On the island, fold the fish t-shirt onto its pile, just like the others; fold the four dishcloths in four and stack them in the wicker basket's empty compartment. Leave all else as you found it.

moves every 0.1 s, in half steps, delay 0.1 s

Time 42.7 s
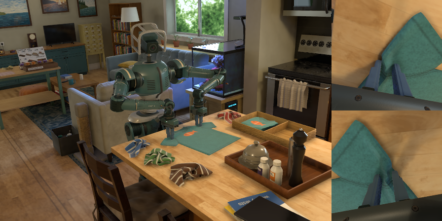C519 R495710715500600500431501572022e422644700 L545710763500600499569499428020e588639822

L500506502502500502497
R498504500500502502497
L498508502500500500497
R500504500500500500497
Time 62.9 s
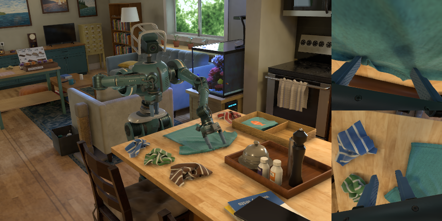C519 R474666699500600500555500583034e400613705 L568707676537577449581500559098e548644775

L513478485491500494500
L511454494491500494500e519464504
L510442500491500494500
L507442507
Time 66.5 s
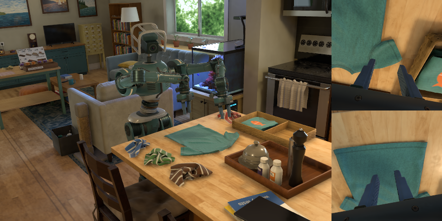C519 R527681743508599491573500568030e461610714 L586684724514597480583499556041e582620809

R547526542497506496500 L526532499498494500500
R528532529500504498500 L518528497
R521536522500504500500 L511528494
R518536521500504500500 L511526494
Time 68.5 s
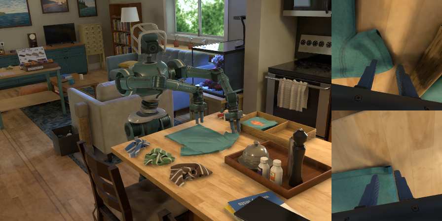C519 R545707761503599485581506558030e484625731 L600707720511597476581504558038e580636803

R500518500 L500514500
R500516502 L500514502
R500510500
hold
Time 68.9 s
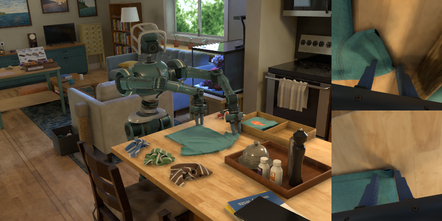C519 R544710761503599485581507558030e484627732 L600708719511596475581505558038e580637804

R502502498
hold
hold
L500510500
L500508500
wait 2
R500502498500500500497 L500506500500500500497
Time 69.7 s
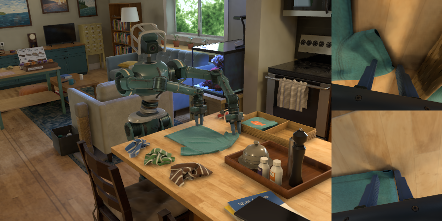C519 R544710761503599485581507558030e484627732 L600708719511596476581505558038e580637803

R499502496 L498508498
R499502496500500500497 L495506497
R497502496 L493506495500500502497
R498502498500500500497 L493506495
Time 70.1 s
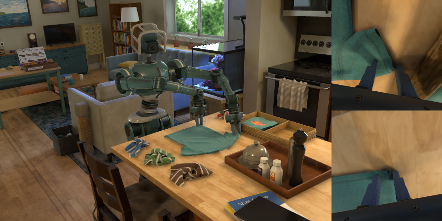C519 R544710760503599485581507558025e484627731 L600708719512596476581504558033e580637803

R498502498 L493506495500500502497
R498502498500500500497 L493506495
R497502496 L493506495500502500497
R500502498500500500497
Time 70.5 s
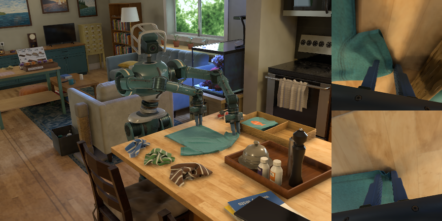C519 R543710760503599485581507558019e483627731 L599708718511596476581505558027e580637802

L498506500500500500497
R502502500500500500497
L500506502500500502497
R500504500500500500497
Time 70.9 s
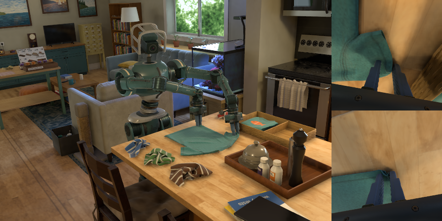C519 R543710759502599485581507558014e483627731 L599708718511596475581505558021e580637803

L500506502502500500497
R502502500500500500497 Le497492496
L502506502500500500497
R502504502500500500497
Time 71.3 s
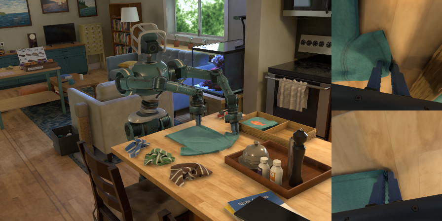C519 R543710759502599484581507558007e484627731 L599708718511596475582506558015e580636802

L502506502502500500497
R500504500
L500508502502500500497
R500504500502500500497 L500508502500500500495
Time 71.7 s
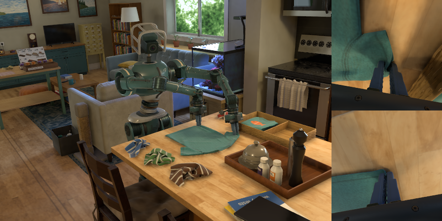C519 R543710760502599484581507558004e484627731 L599708718511596476582505558010e579636802

hold
L503508504502498500497
hold
hold
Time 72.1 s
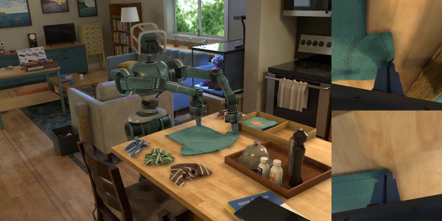C519 R543710760503599485581507558004e483627731 L599708718511596475581506558004e580636802

hold
R498492498503500495500 L493478497501500496497
R493480497506498491500 L484450489500498492500
R491476496508498488500 L476438480498498490500
R489480496510498488500 L467444478498498490500
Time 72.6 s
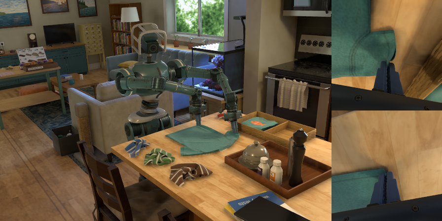C519 R542707759507599488581501559004e480625726 L596701716515596475581503559003e579631802

R490484492510498488500e470482471 L464454474498498490500
R490486490508498488500e470484473 L459460469498498492500
R488488490508498490500 L453466467498496492500
R486488491508498490500 L450472465498496490500
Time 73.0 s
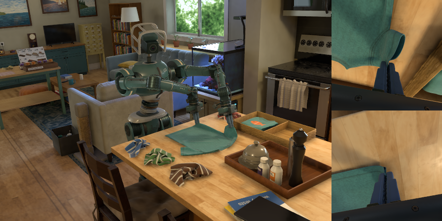C519 R540704758517598495579490560004e473622720 L588691710522594474580498560003e575625796

R486492489508498488500 L448482463498498490500e464480460
R485494487508498488500 L445486460498498492500
R483496487510498488500 L443494460498498492500
R486498489510496488500 L446504462498498490500
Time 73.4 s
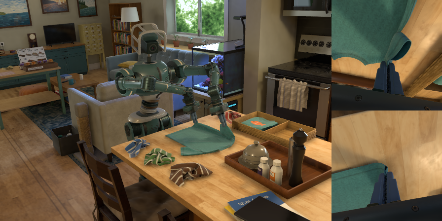C519 R537702755525597501577479560004e464622713 L576687702529592474578493562003e566623788

R486502491508496488500 L448512463498498490500
R486504491508498488500 L450520465498498492500
R488506490508498488500 L453528467496496493500
R488508490508498488500 L455532468496496491500
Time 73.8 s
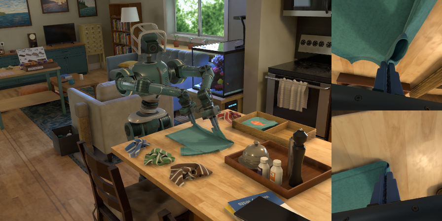C519 R533702753534594508574468560003e456625708 L565690694536590473576488564003e556626779

R490510492508498488500 L460540473498498490500
R492512491510498490500 L467544478498498490500e449526471
R493516493510498490500 L474552483498498490500
R495516495508498488500 L479554486498498492500
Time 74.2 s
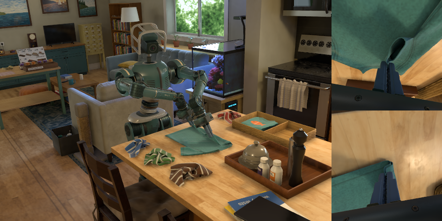C519 R531705751541590515570458558003e449629704 L557699688543586473574484566003e545633773

L488536492
R500502500
hold
hold
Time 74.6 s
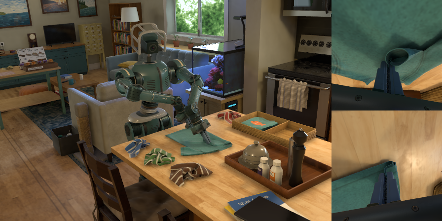C519 R531706751545588518567454558003e447631704 L555705686546585472573482566003e542637772

hold
hold
hold
R491502494503500495500 L502502502
R483504487505500493500e472502491 L502504502
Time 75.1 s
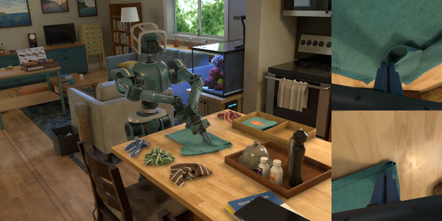C519 R531706751545587518567453558003e445631703 L555705686545585472573482566003e542637772

R486502491e476498492
R495500497
L502502500
hold
